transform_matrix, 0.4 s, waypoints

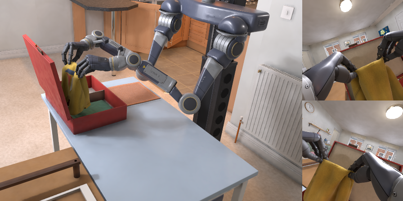R 634 -231 276, 56 48 -67, 73 10 68, 1, tips 14 37 125, 22 52 126, 3 55 127, -13 47 121, -28 49 109. L 631 -109 276, 59 -45 -67, -73 6 -68, 0, tips 14 -37 125, 22 -51 126, 6 -52 127, -13 -48 122, -28 -49 109. Base. Camera 1034 1001 776, -51 -72 -48, -83 55 6
right matrix: -0.390 0.729 0.563 0.634 0.873 0.098 0.478 -0.231 0.293 0.678 -0.674 0.276; gripper: 0.001; thumb: 0.014 0.037 0.125; index: 0.022 0.052 0.126; middle: 0.003 0.055 0.127; ring: -0.013 0.047 0.121; little: -0.028 0.049 0.109
left matrix: -0.350 -0.729 0.588 0.631 -0.889 0.061 -0.455 -0.109 0.296 -0.682 -0.669 0.276; gripper: 0.000; thumb: 0.014 -0.037 0.125; index: 0.022 -0.051 0.126; middle: 0.006 -0.052 0.127; ring: -0.013 -0.048 0.122; little: -0.028 -0.049 0.109
base: 0.000 0.000 0.000

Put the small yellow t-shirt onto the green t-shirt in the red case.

right matrix: -0.353 0.676 0.647 0.642 0.895 0.041 0.444 -0.232 0.274 0.736 -0.619 0.267; gripper: 0.000; thumb: 0.020 0.076 0.106; index: 0.018 0.029 0.115; middle: 0.005 0.041 0.120
left matrix: -0.313 -0.675 0.668 0.639 -0.908 0.006 -0.419 -0.109 0.279 -0.738 -0.615 0.267; thumb: 0.020 -0.074 0.106; index: 0.018 -0.029 0.115; middle: 0.005 -0.040 0.120; ring: -0.013 -0.047 0.122; little: -0.027 -0.049 0.109
